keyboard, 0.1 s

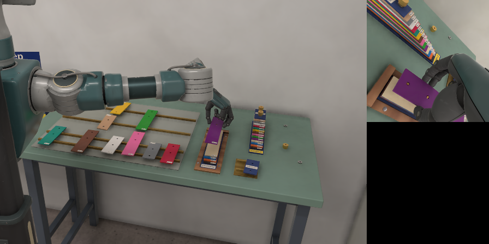R 161 691 1279, -4 100 -7, 98 2 -21, 42, tips 15 17 124, 23 74 125, 6 74 126, -10 40 62, -21 39 56. Base. Camera 768, 2 48 88, 100 -4 0

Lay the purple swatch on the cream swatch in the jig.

> f1 x15
